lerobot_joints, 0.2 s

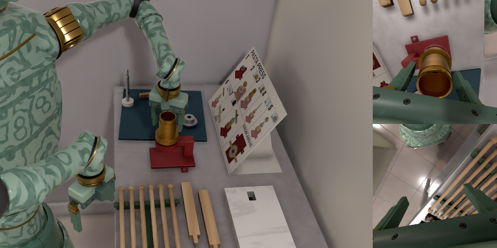R joints 95 8 -110 107 109 -84 124, 348 15 149, 0 0 -100, 0 100 0, 110. L joints -44 86 29 128 101 -90 168, 300 408 151, 1 0 -100, -97 -24 -1, 74. Torso joints 383. Base. Camera 884 -502 1039, -38 67 -63, 84 54 7
{"right_j1.pos": 95.3, "right_j2.pos": 7.9, "right_j3.pos": -110.0, "right_j4.pos": 106.5, "right_j5.pos": 108.6, "right_j6.pos": -84.0, "right_j7.pos": 123.7, "right_grip.pos": 100, "left_j1.pos": -44.0, "left_j2.pos": 85.7, "left_j3.pos": 28.6, "left_j4.pos": 128.2, "left_j5.pos": 101.1, "left_j6.pos": -90.1, "left_j7.pos": 168.2, "left_grip.pos": 67, "t1.pos": 382.7, "forward.pos": 0.0, "left.pos": 0.0, "turn_left.pos": 0.0}

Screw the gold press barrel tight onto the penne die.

{"right_j1.pos": 95.3, "right_j2.pos": 7.9, "right_j3.pos": -110.0, "right_j4.pos": 106.5, "right_j5.pos": 108.6, "right_j6.pos": -84.0, "right_j7.pos": 123.8, "right_grip.pos": 100, "left_j1.pos": -43.9, "left_j2.pos": 85.7, "left_j3.pos": 28.7, "left_j4.pos": 128.2, "left_j5.pos": 101.2, "left_j6.pos": -90.3, "left_j7.pos": 167.8, "left_grip.pos": 31, "t1.pos": 382.7, "forward.pos": -0.1, "left.pos": 0.1, "turn_left.pos": 0.0}
